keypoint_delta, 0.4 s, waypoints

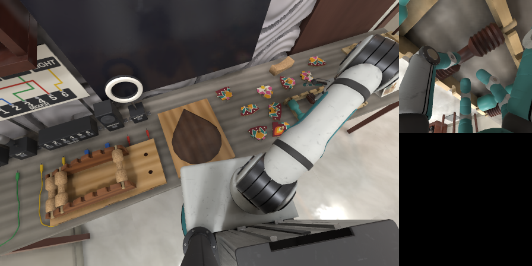R 641 766 560, 8 100 3, 93 -8 35, 36, tips 0 -26 146, 113 -37 129, 15 21 147, -15 21 147, -113 -37 129. Base. Camera 844, 0 90 43, 100 0 0

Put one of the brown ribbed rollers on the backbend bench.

R498542500501500501501499501t500499500i500500500m500500500r500500500l501500500
